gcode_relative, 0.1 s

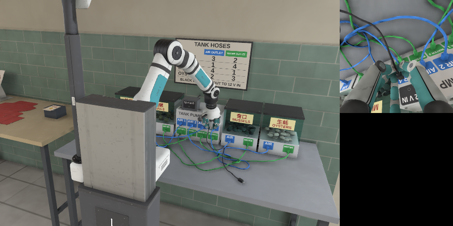R 605 -202 149, 31 -1 -95, 94 18 30, 9, tips 0 -7 143, 10 -3 144, 13 10 146, -12 7 145, -9 -3 143. Base. Camera -838 -469 751, 88 32 -34, 35 -94 2

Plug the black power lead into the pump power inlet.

G91 G1 X10.4 Y-0.1 Z2.7 A0.4 B-0.4 C-0.7 S0.0
